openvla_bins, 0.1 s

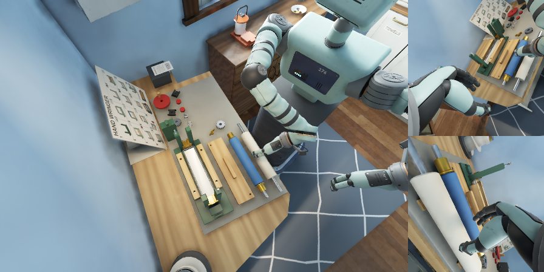R 249 67 849, -30 18 94, -86 37 -35, 52, tips 13 7 105, 18 72 106, 3 71 106. L 393 136 534, 5 46 89, 100 -6 -3, 41, tips 13 -12 105, 18 -66 106, 3 -65 105. Base. Camera 875, -6 -45 -89

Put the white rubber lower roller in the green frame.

128 128 129 128 128 128 163 128 128 128 128 128 128 128 128 128 128 128 128 128 128 128 130 128 128 128 128 128 128 128 128 128 128 128 128
